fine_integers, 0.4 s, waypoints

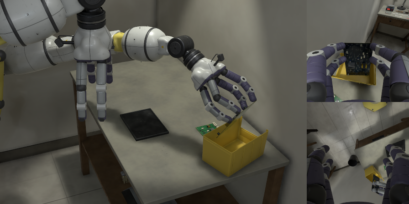R 749 -216 426, 0 0 -100, -17 98 0, 202, tips 29 -117 235, 29 116 235, -29 116 235, -29 -116 235. L 1220 79 255, 75 -43 -50, -50 -86 0, 88, tips 29 55 235, 29 -59 235, -29 -59 235, -29 60 235. Camera 1127 -1349 1111, -14 84 -52, 98 17 1
74865,-21561,42606,-2723,31288,17,20170,2948,-11659,23465,2948,11636,23472,-2948,11636,23472,-2948,-11636,23472,122029,7905,25531,24332,-6585,13999,8847,2946,5547,23468,2948,-5860,23527,-2948,-5870,23461,-2948,6012,23506

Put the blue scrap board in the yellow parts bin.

74846,-21536,42648,-2724,31288,17,20170,2948,-11659,23465,2948,11634,23473,-2948,11634,23473,-2948,-11634,23473,122348,8691,18904,24549,-7001,13438,7362,2947,4328,23231,2948,-3682,23140,-2948,-3885,23181,-2948,3807,23113
